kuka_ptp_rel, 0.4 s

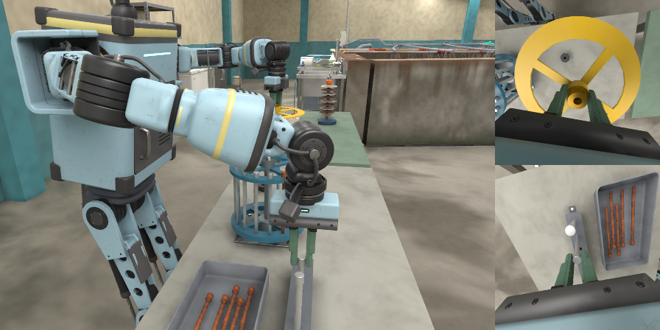R joints 98 47 -109 65 98 -73 -74, 543 -420 205, 0 0 -100, -100 -2 0, 15. L joints 94 68 -81 112 91 -96 25, 393 361 325, -1 0 -100, 33 95 0, 37. Torso joints 517. Base. Camera 560 -950 571, -20 92 -34, 98 20 -1

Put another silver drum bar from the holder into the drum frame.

R: PTP_REL {A1 7.25, A2 1.57, A3 -0.10, A4 2.84, A5 1.40, A6 -6.34, A7 0.81}
R: GRIP(0.2)
L: PTP_REL {A1 0.06, A2 0.09, A3 0.05, A4 0.06, A5 0.03, A6 -0.02, A7 -0.02}
L: GRIP(27.8)
